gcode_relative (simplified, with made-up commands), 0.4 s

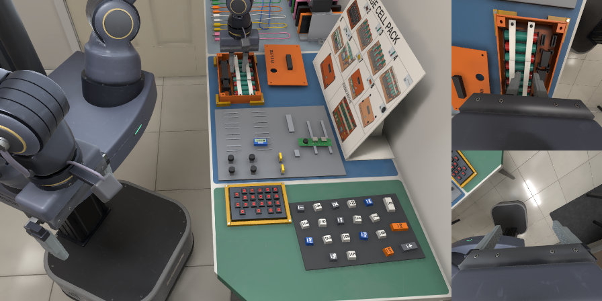R 327 -263 277, 0 0 -100, 0 -100 0, 110. L 299 432 54, 0 0 -100, -89 -45 0, 26. Base. Camera 629 -432 777, -25 58 -77, 92 40 1

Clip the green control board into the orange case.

T2 G91 G1 X22.8 Y-12.5 Z5.4 A0.5 B0.0 C-0.5 S66.1
